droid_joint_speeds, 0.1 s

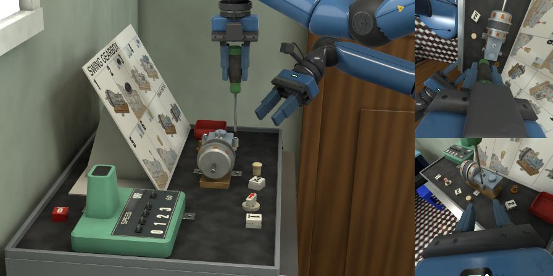R joints 12 2 101 51 -76 116, 556 -149 99, 53 65 -55, 78 -63 0, 42. L joints -28 54 55 0 -111 123, 626 -74 211, -3 3 -100, 100 9 -3, 30. Torso joints 845. Base. Camera 428 1333 596, 17 -92 -35, -98 -18 2

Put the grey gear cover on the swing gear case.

[0.00, 0.00, 0.00, 0.00, 0.00, 0.00, 0.56, 0.00, 0.00, 0.00, 0.00, 0.01, -2.09, 1.00, 0.000, 0.000, 0.000, 0.00]
